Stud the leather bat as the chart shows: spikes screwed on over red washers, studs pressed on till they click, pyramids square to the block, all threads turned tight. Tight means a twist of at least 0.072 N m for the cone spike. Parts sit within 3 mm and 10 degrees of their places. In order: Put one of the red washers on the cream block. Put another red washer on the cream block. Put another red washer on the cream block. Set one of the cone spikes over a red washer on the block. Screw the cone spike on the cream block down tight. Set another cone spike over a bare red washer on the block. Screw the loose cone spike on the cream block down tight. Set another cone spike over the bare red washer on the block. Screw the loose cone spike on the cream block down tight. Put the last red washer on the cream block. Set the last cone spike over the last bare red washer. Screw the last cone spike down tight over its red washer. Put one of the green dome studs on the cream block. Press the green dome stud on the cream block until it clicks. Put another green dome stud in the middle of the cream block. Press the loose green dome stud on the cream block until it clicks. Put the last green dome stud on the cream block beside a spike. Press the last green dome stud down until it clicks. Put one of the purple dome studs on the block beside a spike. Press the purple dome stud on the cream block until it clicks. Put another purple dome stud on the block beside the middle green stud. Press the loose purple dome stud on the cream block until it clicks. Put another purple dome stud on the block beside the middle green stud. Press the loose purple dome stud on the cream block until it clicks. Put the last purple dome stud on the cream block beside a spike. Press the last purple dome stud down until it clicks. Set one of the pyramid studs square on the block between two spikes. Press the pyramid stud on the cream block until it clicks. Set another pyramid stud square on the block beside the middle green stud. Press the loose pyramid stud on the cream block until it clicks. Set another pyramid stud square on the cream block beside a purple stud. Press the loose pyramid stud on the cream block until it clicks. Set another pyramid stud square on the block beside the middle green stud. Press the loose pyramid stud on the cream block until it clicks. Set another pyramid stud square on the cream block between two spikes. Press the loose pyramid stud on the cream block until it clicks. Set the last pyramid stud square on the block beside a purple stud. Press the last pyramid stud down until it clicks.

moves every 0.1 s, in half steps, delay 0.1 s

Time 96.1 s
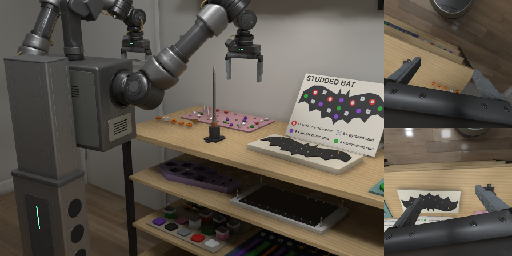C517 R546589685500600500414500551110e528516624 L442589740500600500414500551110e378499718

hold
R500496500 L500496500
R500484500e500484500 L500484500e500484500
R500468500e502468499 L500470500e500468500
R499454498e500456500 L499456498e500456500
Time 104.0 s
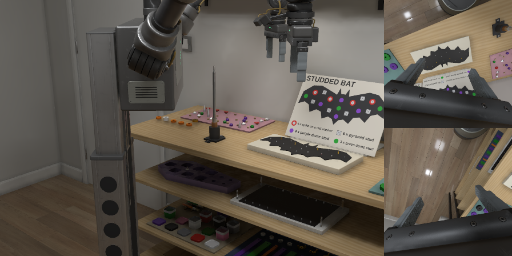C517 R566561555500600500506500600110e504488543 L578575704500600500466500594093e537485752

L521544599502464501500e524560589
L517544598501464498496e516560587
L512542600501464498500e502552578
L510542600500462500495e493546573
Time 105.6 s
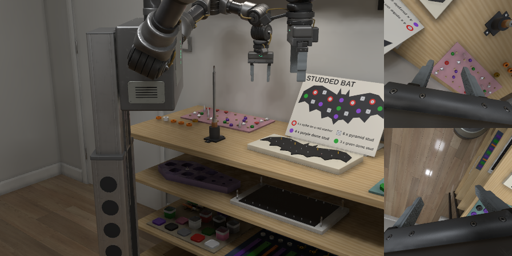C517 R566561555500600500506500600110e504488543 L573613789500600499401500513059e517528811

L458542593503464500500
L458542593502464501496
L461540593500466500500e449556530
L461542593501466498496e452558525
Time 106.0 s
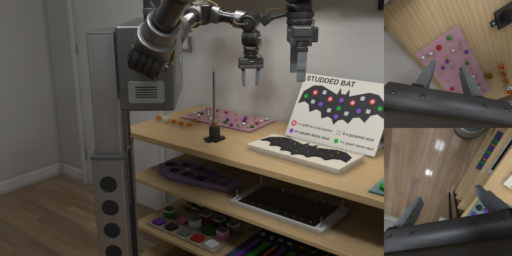C517 R566561555500600500506500600110e504488543 L563623811500600499401500483051e506540819

L459544594503464500500e456554521
L459542594503464500496e464546514
L459542594500464500500e468540513
L461540593500464500496e477530509
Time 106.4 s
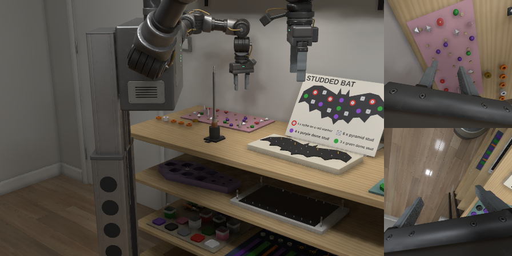C517 R566561555500600500506500600110e504488543 L555632831500600499409499458043e497550822

L462540594503464500500e486520504
L464542592503466500496e497514503
L463548590501466498500e507514501
L467554582501468498500e518516497
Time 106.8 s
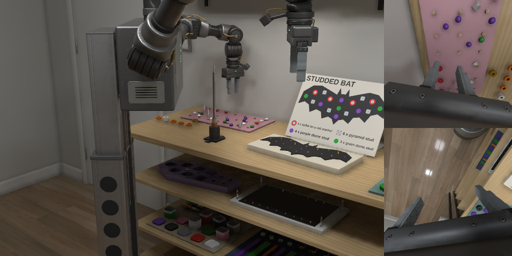C517 R566561555500600500506500600110e504488543 L546642850500600499423499436035e496553823

L478564560503478500500e528520492
L487568537503488500500e528524492
L498556514
L503538503
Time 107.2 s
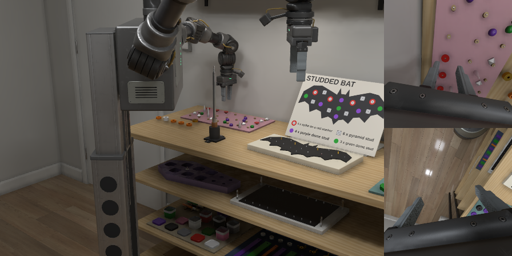C517 R566561555500600500506500600110e504488543 L542655860499600500431500427035e502558821

L503520497
L501506498
hold
hold
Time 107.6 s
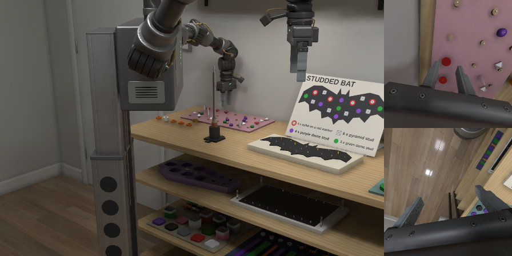C517 R566561555500600500506500600110e504488543 L542657859500600500431500428035e502559821

L502506501
L499514504
L498522506
L496530507
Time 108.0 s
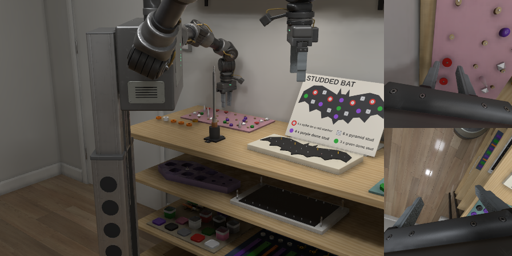C517 R566561555500600500506500600110e504488543 L542660860500600500431500428035e504560820

L499530504
L499526502
L500520500
L500514500500498500500
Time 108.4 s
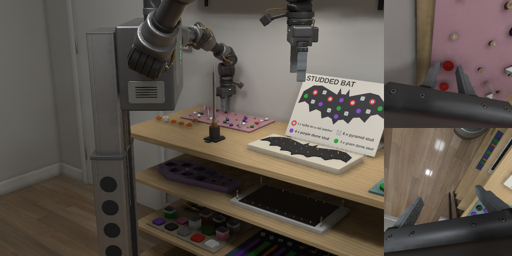C517 R566561555500600500506500600110e504488543 L542666861500600500431500428035e506563819

hold
hold
hold
L500500500500500500484
hold
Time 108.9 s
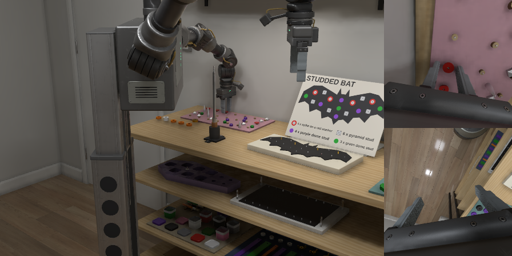C517 R566561555500600500506500600110e504488543 L542667861500600500431500427033e507564819

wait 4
L500500500500500500495
hold
hold
L498486499
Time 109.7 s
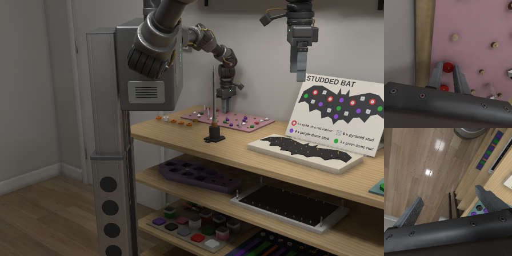C517 R566561555500600500506500600110e504488543 L542667861500600500431500427023e507564819

L498468499
L501446498
L504430493
L514428468
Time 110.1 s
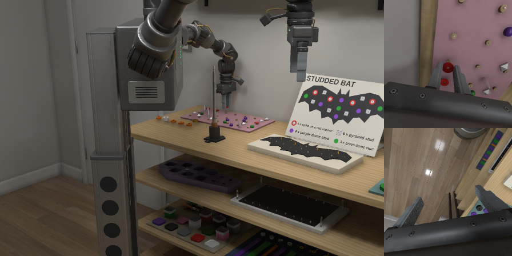C517 R566561555500600500506500600110e504488543 L542657860500600501431500427023e503559821

L528438440
L540464419
L545488407
L549498400
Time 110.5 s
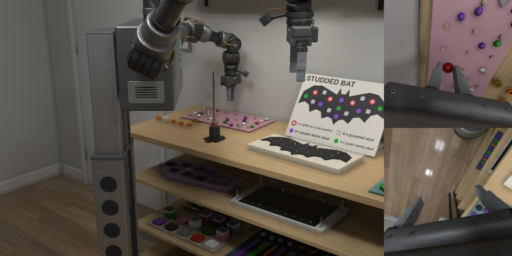C517 R566561555500600500506500600110e504488543 L550648845500600501431500427023e499555822

L550500401
L549500402
L547500401
L546500403
